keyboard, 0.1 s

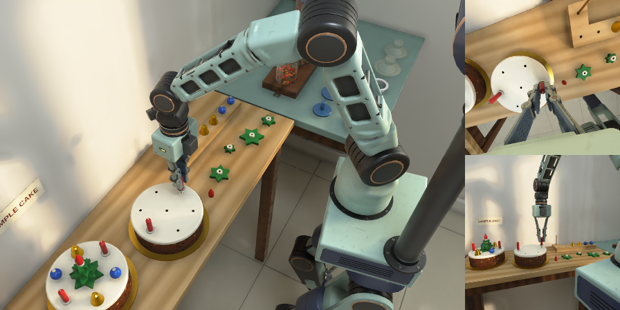R -124 893 699, -1 100 0, 52 1 86, 12. Camera 1018, 1 75 66, 100 -1 0

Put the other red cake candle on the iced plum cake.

> f2 x3
